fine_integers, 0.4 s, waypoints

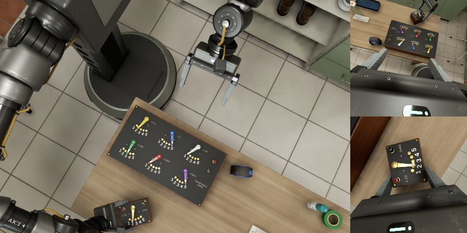R 439 -578 35, 37 34 -86, 68 -74 0, 80. L 473 -147 303, 7 -64 -77, -100 -5 -5, 110. Camera 499 -362 1054, -8 15 -98, 88 48 1
43856,-57807,3546,-26676,-10425,-7242,7971,47280,-14718,30283,18685,-18090,7254,11000

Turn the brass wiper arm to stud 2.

43859,-57801,3486,-26639,-10422,-7271,10969,47261,-14709,30305,18642,-18143,7315,11000
